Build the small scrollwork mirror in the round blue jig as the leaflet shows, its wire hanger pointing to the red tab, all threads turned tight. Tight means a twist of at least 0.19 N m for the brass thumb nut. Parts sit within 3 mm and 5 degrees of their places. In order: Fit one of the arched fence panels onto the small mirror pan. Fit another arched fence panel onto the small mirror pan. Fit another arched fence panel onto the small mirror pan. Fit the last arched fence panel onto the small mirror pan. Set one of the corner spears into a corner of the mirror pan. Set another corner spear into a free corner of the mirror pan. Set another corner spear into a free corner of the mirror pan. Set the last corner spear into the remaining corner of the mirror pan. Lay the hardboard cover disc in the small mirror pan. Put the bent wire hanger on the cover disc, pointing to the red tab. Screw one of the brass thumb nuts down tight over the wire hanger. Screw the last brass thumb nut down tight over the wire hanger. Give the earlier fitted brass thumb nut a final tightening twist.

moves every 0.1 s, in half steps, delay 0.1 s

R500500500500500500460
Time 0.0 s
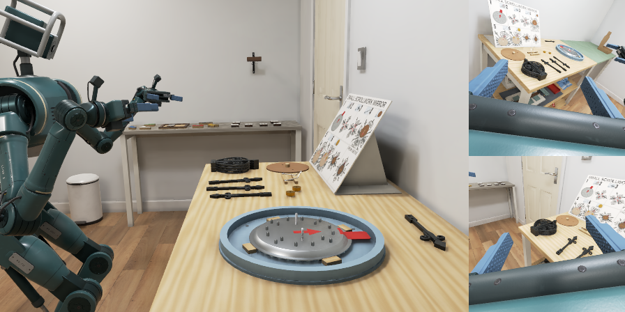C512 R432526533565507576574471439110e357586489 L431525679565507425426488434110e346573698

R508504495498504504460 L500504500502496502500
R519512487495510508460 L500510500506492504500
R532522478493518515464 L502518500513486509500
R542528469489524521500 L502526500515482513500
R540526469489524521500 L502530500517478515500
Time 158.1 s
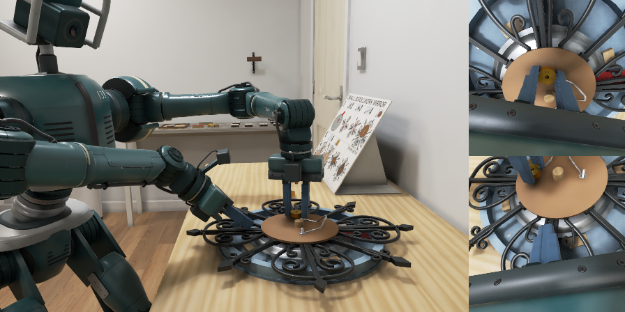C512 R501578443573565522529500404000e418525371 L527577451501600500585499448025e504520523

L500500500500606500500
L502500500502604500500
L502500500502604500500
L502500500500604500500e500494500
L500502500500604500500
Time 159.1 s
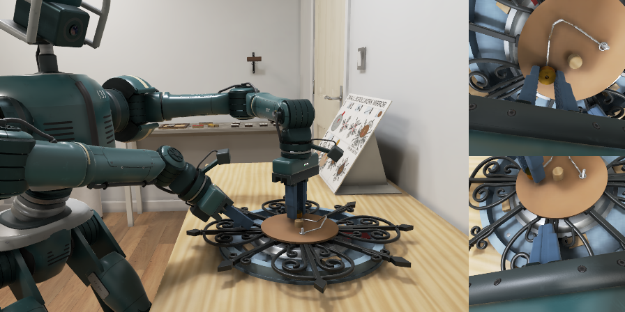C512 R501578443573565522529500404000e418525371 L527577451501600500419500442023e504520523

L500502500502606500500
L500502500502604500500
L500502500500606500500
L500502498500606500500
L500502498500606500500
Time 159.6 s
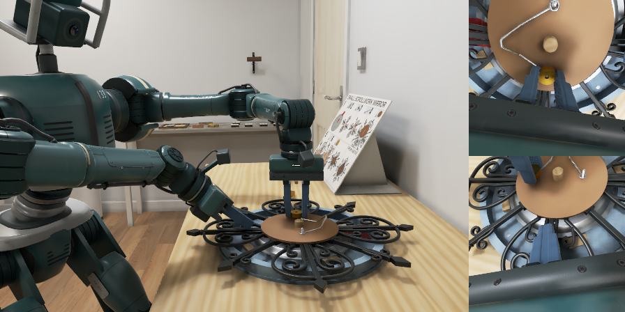C512 R501578443573565522529500404000e418525371 L527577451501600500406501535023e504521523

L500502500500608500500e500496500
L500502500500608500500
L500502500502608500500
L500502500502606500500
L502500500500608500500
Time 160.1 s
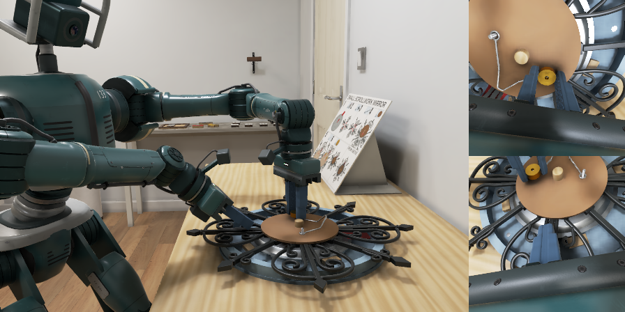C512 R501578443573565522528500404000e418525371 L527578451501600500478500598025e504521523

L502500500500606500500
L502500500500608500500
L500500500502606500500
L500500500502606500500
L500502500500606500500
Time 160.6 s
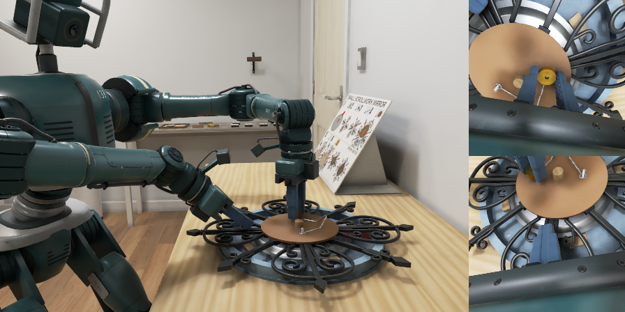C512 R501578443573565522529500404000e418525371 L527577451501600500570499571025e504521523

L500502500500582500509
L500502500500540500500
L502500498500510500500
L502500500
hold
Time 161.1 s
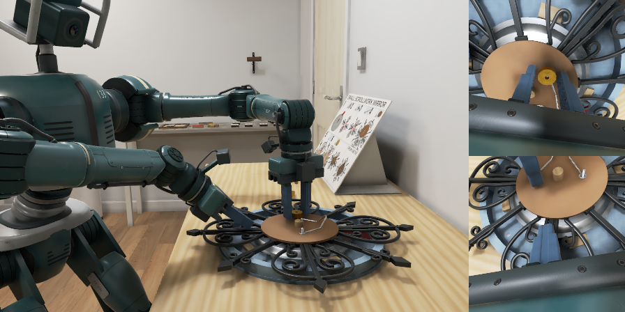C512 R501578443573565522529500404000e418525371 L527577451501600500591499541034e504522523

hold
hold
R498488500 L500478500
R496464496e498466496 L500458506500498500500e500476502
R484444473498506500500e479452483 L505460542500486500500e501476538
R468444446498512502500e458454467 L510474582500472500504e497486574
